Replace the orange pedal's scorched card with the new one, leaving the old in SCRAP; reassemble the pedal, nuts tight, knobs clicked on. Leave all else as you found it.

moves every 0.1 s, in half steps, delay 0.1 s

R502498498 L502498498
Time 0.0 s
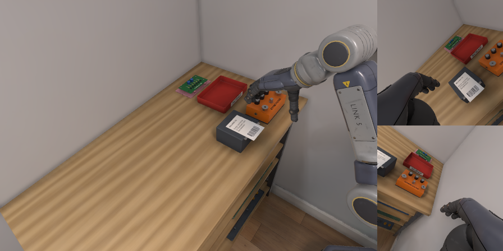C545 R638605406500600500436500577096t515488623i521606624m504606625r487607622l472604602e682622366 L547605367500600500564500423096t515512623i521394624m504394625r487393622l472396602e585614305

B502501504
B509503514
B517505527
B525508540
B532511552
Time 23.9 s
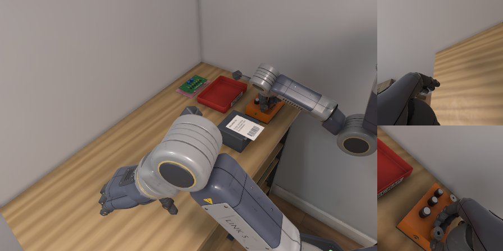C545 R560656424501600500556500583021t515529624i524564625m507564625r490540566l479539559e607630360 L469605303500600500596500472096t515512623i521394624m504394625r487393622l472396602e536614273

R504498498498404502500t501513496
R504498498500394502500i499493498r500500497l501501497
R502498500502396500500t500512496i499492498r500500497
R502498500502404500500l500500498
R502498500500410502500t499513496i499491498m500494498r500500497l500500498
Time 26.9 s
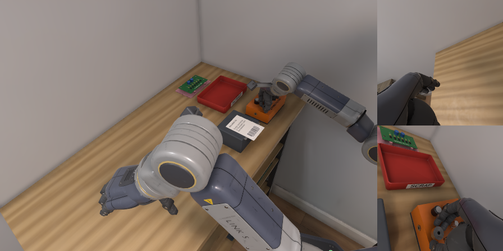C545 R560656424500600499497501600025t515527624i524567625m506567625r490541561l479539557e617629351 L469605303500600500596500472096t515512623i521394624m504394625r487393622l472396602e536614273

R502498500500578498500r500500502
R502496500500534498500r500500502
Rr500500502
hold
hold
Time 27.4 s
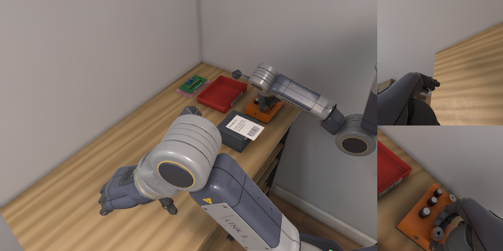C545 R560655424500600500558500581026t515527624i524567625m507568625r490541565l478539559e606630360 L469605303500600500596500472096t515512623i521394624m504394625r487393622l472396602e536614273

Rt500500501r500499501
Rt500503501i500495500m500495500
R500500500500498500500t500504500
R502500498500496500500t500502500i500499500m500499500
R504500498500492500500t500506498i499498499m499498499r500501499
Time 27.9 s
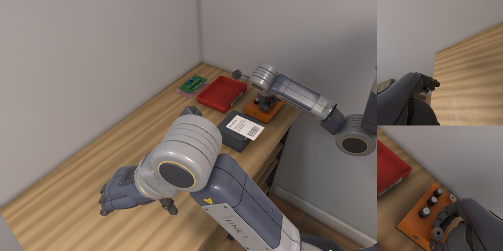C545 R560655424501600500558500582021t515529625i524564625m507564625r490540566l478539559e606630360 L469605303500600500596500472096t515512623i521394624m504394625r487393622l472396602e536614273

R502500498500476502500t501513497i499495499m499495498r500500497l501500497
R502500498500438502500t501517495i499492498m499493497
R504498498500406500500t501515495r500500497
R504498500500396500500t501515495i499491497m500493497r500500497l501500498
R502498500500396502500t500515496i498490497r500500497l501501498
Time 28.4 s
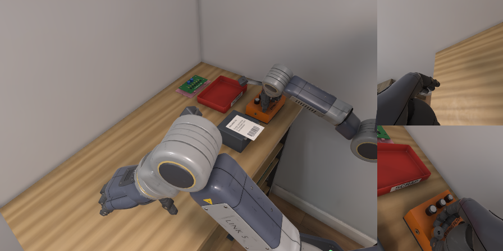C545 R560656424500600499517501598017t516532624i524564625m505563624r490540563l479539557e616629352 L469605303500600500596500472096t515512623i521394624m504394625r487393622l472396602e536614273

R502498500500402502500m500493498r500500497l500500498
R502498500500410502500r500500497l500500498
R502498500500412502500
R502498500500412502500t499513496i499491498m501495498r500501498l500501498
R502498500500408502500t498511496i499493498m501496498
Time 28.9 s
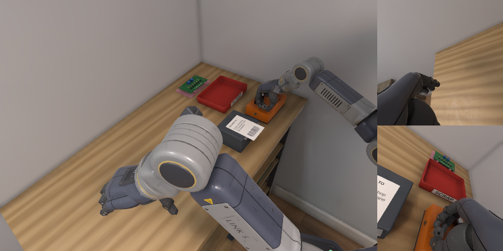C545 R561656424500600499434501575017t516532624i523564625m505562625r490540559l479540553e620628345 L469605303500600500596500472096t515512623i521394624m504394625r487393622l472396602e536614273

R502500500500400500500t498510497i499494498m501497499
R502500500502392500500t498508498i499495499r500501499l500501499
R502498500500390502500t499509497i499494498
R500498500500400502500t499511497i499493498r499501499l500501499
R500498500500440500500t500510497r499501499
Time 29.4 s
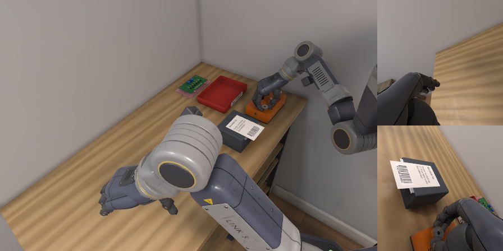C545 R561656424500600500400500500018t515531624i523564626m507563625r490541557l478541551e602629362 L469605303500600500596500472096t515512623i521394624m504394625r487393622l472396602e536614273

R502498498500478498500t500511496m500496498r500501499
R502498498r500502499
hold
Rt500515496i499492497m499494498
Ri499491497
R502496498
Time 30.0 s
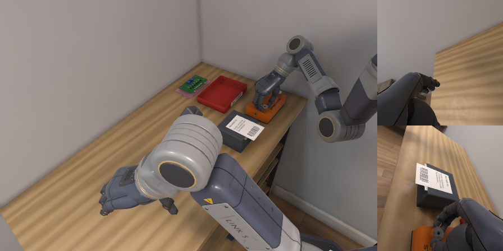C545 R561656425500600500407500463017t515531624i524563625m506562625r490543556l478542551e597628368 L469605303500600500596500472096t515512623i521394624m504394625r487393622l472396602e536614273

hold
R502496498
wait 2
R502496498500506500500t500509498i499495499m500496499
R502496498500518500500t500503500i500498500m500499500
R502498496500554500500t500499500i500501500m500501500
R502498496500592500500t500498500i500502500m500502500
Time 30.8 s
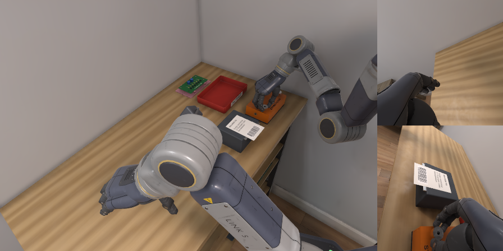C545 R561655424501600499405500469018t514531625i524564625m506563625r490543556l478542551e598629367 L469605303500600500596500472096t515512623i521394624m504394625r487393622l472396602e536614273

R504498496500606500500t501498500i500503500m500503500
R504498498502606500500
R502498498502600500500m500501499e569488438
R500500498502592500500t500499499m500500499
R500500498502588500500
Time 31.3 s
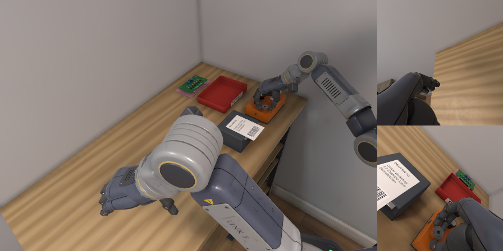C545 R561655424501600499418501557024t515528625i524567626m506567625r490543556l478542551e617628347 L470605303500600500596500472096t515512623i521394624m504394625r487393622l472396602e536614273

R498500498500588500500t500499500r500499502l500499501
R500500498500590500500
R500498500502594500500l500500501
R502498502502598500500r500500502l500500501
R502498502502604500500m500500501l500500501
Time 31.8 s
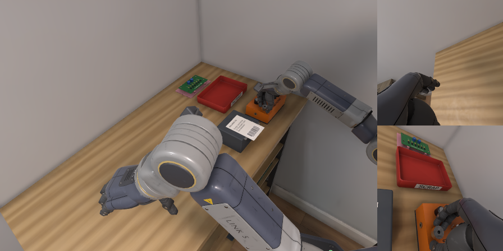C545 R560655424500600499488501599025t515527624i524567625m506567625r490542557l478541552e620628348 L469605303500600500596500472096t515512623i521394624m504394625r487393622l472396602e536614273

R502498500500608500500r500500502l500500501
R500498500500578500500t500499500i499500500r500500502l501498503
R502498500500534498500r500497504l501499503
Rr500498504
Rm501501500r500499504l500500502
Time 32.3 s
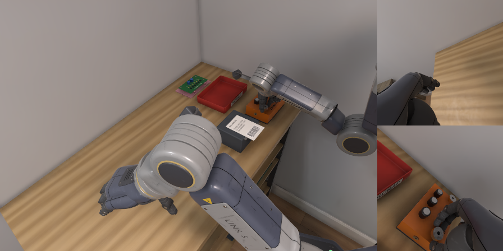C545 R560655424500600500558500581026t515526624i524567625m506567626r490541561l478540555e606630360 L469605303500600500596500472096t515512623i521394624m504394625r487393622l472396602e536614273

Rr500500502
Rr500500502l500500502
R500500500
R500502500l501500502
hold
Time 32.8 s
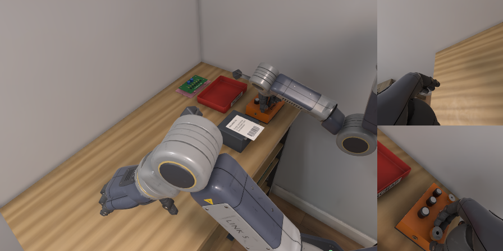C545 R560655424501600500558500581027t515526624i523567625m507568626r490540565l478540558e606629360 L469605303500600500596500472096t515512623i521394624m504394625r487393622l472396602e536614273

hold
Rt500502500i500498500m500498500l500499501
R502498500500498500500i500499500
R502498500500492500500t501508498i500496499m499496498r500500499l500500499
R502500498500482500500t500501500i500499500m500499500r500500501l501500500
R502500498500446502500t501506498i500497499m500497499r500500499l501500499
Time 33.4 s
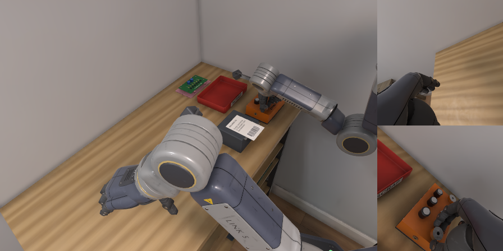C545 R560655424501600500556500583022t515529624i523565625m506565625r490540566l478539559e607630360 L469605303500600500596500472096t515512623i521394624m504394625r487393622l472396602e536614273

R502500498498410502500t501512497i499494499m500495499r500500497l500500498
R504498498500396500500t501515495i499492497m499493497l501500497
R504498498500396502500i499492498r500500497
R504498500500402502500t500513496m500493497r500500497l501501498
R502496500502408502500i499492498l500500498
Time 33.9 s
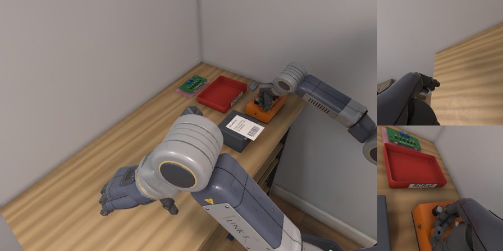C545 R560656424501600499483502598016t516533623i524564625m505564624r490540562l479539557e620628347 L470605303500600500596500472096t515512623i521394624m504394625r487393622l472396602e536614273

R502496500500410502500r500500497l500500498
R502496500500412502500l500500498
R502496500500410502500t499513496r500501497l500501498
R502498500500402502500
R502498500500394502500
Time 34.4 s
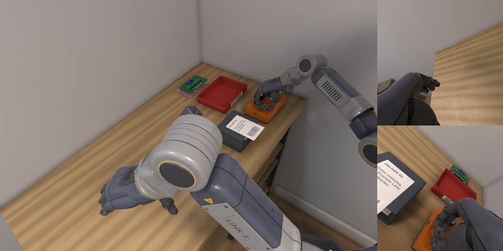C545 R561656424501600499414501552016t516532623i524563625m506563624r490540559l479540553e615629348 L469605303500600500596500472096t515512623i521394624m504394625r487393622l472396602e536614273

R500496500500390500500m500493498r499501499l500501499
R500496500500394500500
R500496500500430502500
R502496498500474500500r500501499l500501499
R502496498
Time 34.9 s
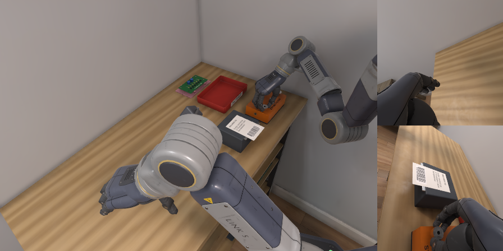C545 R561656425499600499406499466016t516532623i524563625m506563625r490541557l478541552e599628368 L469605303500600500596500472096t515512623i521394624m504394625r487393622l472396602e536614273

hold
Rt499511497i499494498m500495498r500501500
R502496498500504500500t500504499i499498499m500498499
R502496498500514500500t500499500i500501500m500501500r500499500
R502498498500550500500t500498500i500502500m500502500r500499500
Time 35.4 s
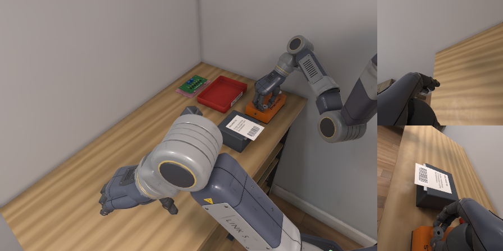C545 R561655425500600499406500465017t516531624i524563625m506564625r490543556l478542551e598628368 L469605303500600500596500472096t515512623i521394624m504394625r487393622l472396602e536614273

R502498498502588498500t500498500i500502500m500502500
R504498496502604498500
R502498496500606500500
R502500496500600502500
R502500498502592500500
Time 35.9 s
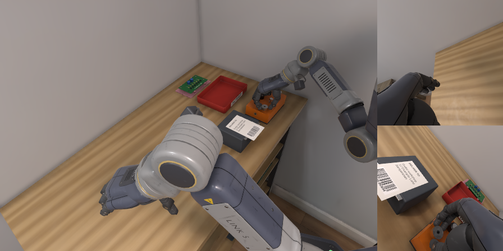C545 R561655424501600499408501539023t516529624i524566625m506566625r490542556l478542551e613629351 L470605303500600500596500472096t515512623i521394624m504394625r487393622l472396602e536614273

R500500498502588500500
R500500498500588500500
R500500498500590500500t500499500m500501500r500499502l500498502
R500498500502594500500
R500498502502598500500l500500501
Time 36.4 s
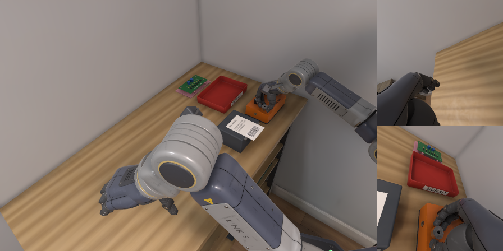C545 R561655424500600499461501592023t516529624i524566625m506567625r490542556l478542551e622627346 L469605303500600500596500472096t515512623i521394624m504394625r487393622l472396602e536614273

R502498502500604500500r500500501l501500501
R502498500500608500500t500499500i500501500r500500502l501500502
R502498500500582498500
R502498500500538498500t500498501r500501504l501498503
Rr500500504l501498503
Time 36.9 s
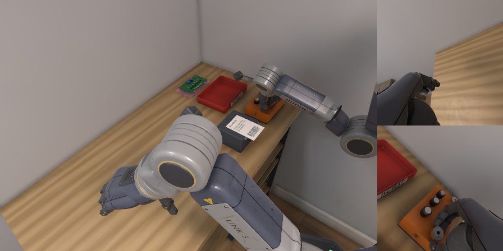C545 R560655424500600500555500584025t516528624i524567625m506567625r490541560l478540554e607630359 L469605303500600500596500472096t515512623i521394624m504394625r487393622l472396602e536614273

Rl500499503
Rr500500502l500500502
Rr500500502
Rt500505500i500496500m500495500r500499502l500500502
R500500500
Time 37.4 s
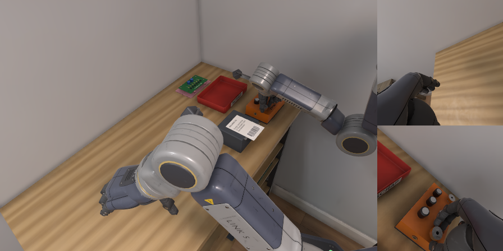C545 R560655424500600500558500581027t515526625i524567625m506567625r490541565l479539558e606629360 L470605303500600500596500472096t515512623i521394624m504394625r487393622l472396602e536614273

R500500500500496500500t500502500i500498500m500499500
R502500498500492500500t500506498i499498499m500498499l500501499
R502500498500480500500t501513497i499495499m500495498r500500497l501501498
R502500498500442502500t501517495i499492498m500492497l501500497
R502500498498408502500t501510497i499494499m500496498r500500497l501500497
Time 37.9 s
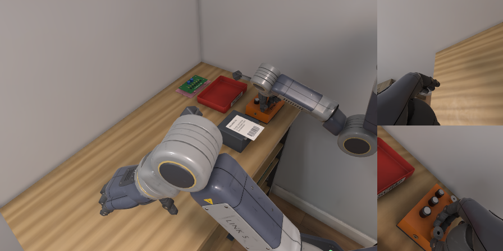C545 R560655424501600500551500586018t516531624i524564625m506563625r490540565l479539559e608630359 L469605303500600500596500472096t515512623i521394624m504394625r487393622l472396602e536614273

R504498500500394500500t501510497m500495498r500500497
R502500500500394502500t500511496i499494498r500500497l500500498
R502500500500402502500t500513496i499493498m500494498r500500497l500500498
R502498500502410502500r500500497l500501498
R502498500502412500500t500514496i498493498l500501498
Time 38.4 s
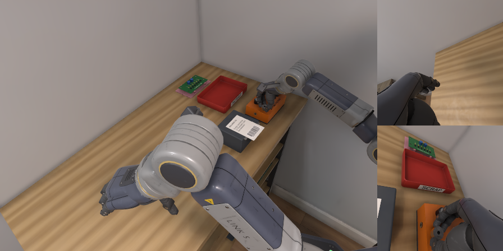C545 R560655424500600499463501593017t516532624i524564625m506563625r491540560l479539555e621627346 L470605303500600500596500472096t515512623i521394624m504394625r487393622l472396602e536614273

R502498500500410500500r500501498l500501498
R502498500500410502500
R502498500500402502500
R500498498500392500500t499513496r499501499l500501499
R500498498500388500500
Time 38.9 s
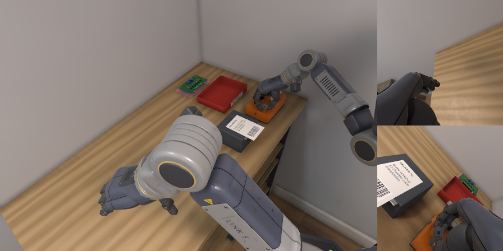C545 R561655424500600500406501533017t517532624i523564625m506563625r491540557l479541552e611629352 L469605303500600500596500472096t515512623i521394624m504394625r487393622l472396602e536614273

R500498498498396500500
R500498498498434500500t498512496m500496498r500502499
hold
hold
R502498498
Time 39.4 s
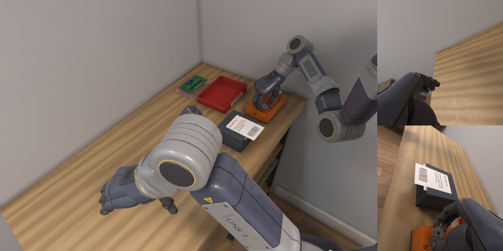C545 R561655425500600500407500464017t516532624i523564625m506562624r490543556l478542551e597628368 L469605303500600500596500472096t515512623i521394624m504394625r487393622l472396602e536614273

Rt499511497i500494499
R500498498500504500500t500503499i500498499m500498499
R500498498500518500500t500499500i500501500m500501500
R502498498500554498500t500498500i499503500m500502500
R502498496500590498500t500498500i499503500m500503500
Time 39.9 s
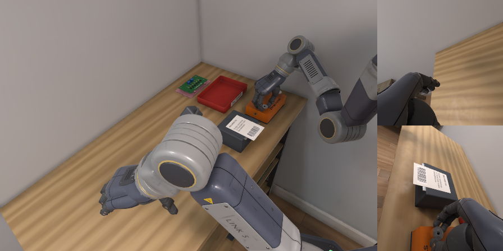C545 R560655425500600500405500469019t516530624i524565625m506563625r490543556l478542551e598628367 L469605303500600500596500472096t515512623i521394624m504394625r487393622l472396602e536614273

R501500494500604500500m500502500
R504498496502606500500i501500500
R502498498502600500500t500499500m500501500r500499502l500499502
R500498498502592502500l500499503e550490460
R500500498500588500500t500498500l500499504
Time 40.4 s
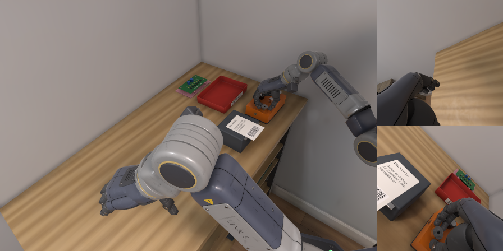C545 R561655424501600499418501557023t515528624i524567625m506566625r490542556l478541552e617628348 L470605303500600500596500472096t515512623i521394624m504394625r487393622l472396602e536614273

R500500498500588500500i500501500r500497504l501499504
R500500498502590500500m500501501r500499506l501499504
R502498500502594500500l501499503
R500498500500598500500r500501503
R500498502500604500500r500500502l500500501
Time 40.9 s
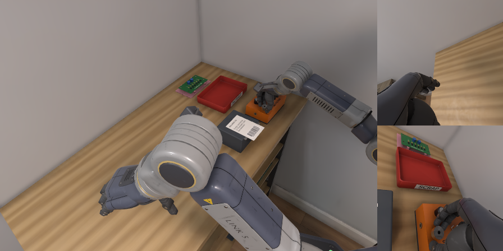C545 R560655424500600499488501599026t515526624i524568625m506567625r490540563l479539558e620628348 L469605303500600500596500472096t515512623i521394624m504394625r487393622l472396602e536614273

R502498502500608498500r500500502l500500501
R502498500500578498500
R502498500500534498500
hold
hold
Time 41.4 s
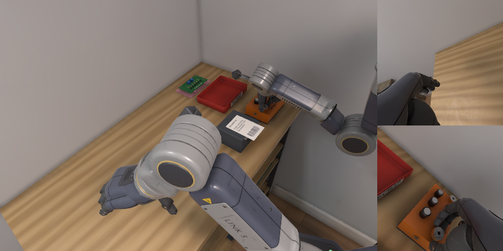C545 R560655424500600500558500582026t515526624i524568625m506568626r490541566l479539559e606630360 L469605303500600500596500472096t515512623i521394624m504394625r487393622l472396602e536614273

hold
hold
R500500498t500504500i500495500m500495500
R500500498500498502500
R502500498500492502500t500504500
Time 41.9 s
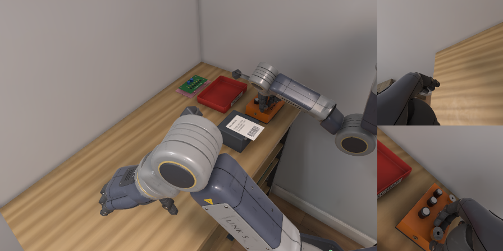C545 R560655424501600500558500582024t515527624i524566625m506566626r490541566l479539559e606630360 L469605303500600500596500472096t515512623i521394624m504394625r487393622l472396602e536614273

R502500498500482500500t500503499i499499499m500498498
R502500498500446500500t500509497i499496498m500496497r500500498l500500498
R502500498500410500500t501515496i499493498m500493497r500500497l501500497
R504498498500396502500t501514496i499492498
R504498498500396502500m500493498r500500497l501501497
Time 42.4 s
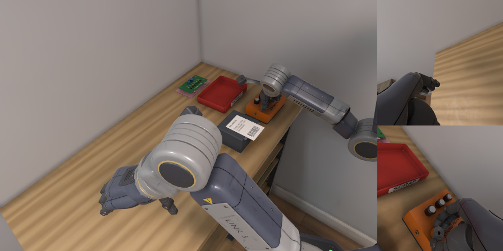C545 R560656424501600499522501598017t516531624i524564625m506563624r490541564l479539558e614629353 L469605303500600500596500472096t515512623i521394624m504394625r487393622l472396602e536614273

R502498500500402500500t500513496i498492498r500500497
R502498500500408500500r500500497l500500498
R502498500500410502500r500500497l500500498
R502498498500410502500
R502498498500410502500t499513496r500501497l500501498
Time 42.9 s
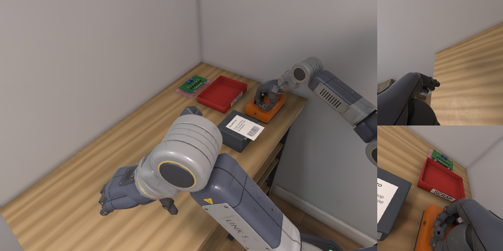C545 R560655424501600499436501577017t516532624i523564625m506562625r490540559l479540554e620628345 L469605303500600500596500472096t515512623i521394624m504394625r487393622l472396602e536614273

R500498500500404502500
R500498500500394500500
R500498498500390500500r499501499l500501499
R500498500500394502500
R500496500500430502500
